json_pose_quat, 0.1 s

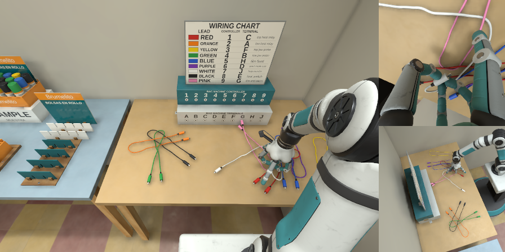R 447 -175 890, 1 1 -100, -31 -95 -1, 12, tips 0 -14 132, 93 -30 144, 8 11 132, -8 11 132, -99 -32 141. Base. Head 0 45. Camera 22 186 1557, 71 0 -71, 0 -100 0
{"arm": {"position": [0.447, -0.175, 0.890], "rotation": [0.004, -0.987, 0.159, -0.002], "gripper": 0.012, "thumb": [0.000, -0.014, 0.132], "index": [0.093, -0.030, 0.144], "middle": [0.008, 0.011, 0.132], "ring": [-0.008, 0.011, 0.132], "little": [-0.099, -0.032, 0.141]}, "base": [0.000, 0.000, 0.000], "head": [0.001, 0.785]}

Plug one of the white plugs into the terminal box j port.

{"arm": {"position": [0.496, -0.200, 0.890], "rotation": [0.000, -0.986, 0.169, -0.003], "gripper": 0.000, "thumb": [0.000, -0.009, 0.128], "index": [0.092, -0.030, 0.144], "middle": [0.007, 0.006, 0.129], "ring": [-0.007, 0.007, 0.130], "little": [-0.100, -0.032, 0.140]}}
